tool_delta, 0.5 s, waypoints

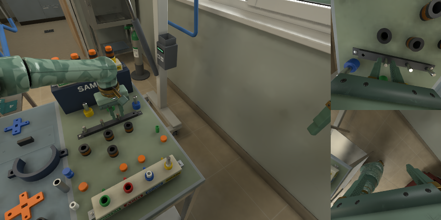R 397 285 220, 0 100 0, 100 0 -9, 110. L -195 476 447, 0 100 0, -86 0 -51, 24. Base. Head 5 45. Camera 1364, 0 71 71, 100 0 0

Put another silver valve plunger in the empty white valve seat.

R500500500499501499500 L500500499500500501476 B500500500
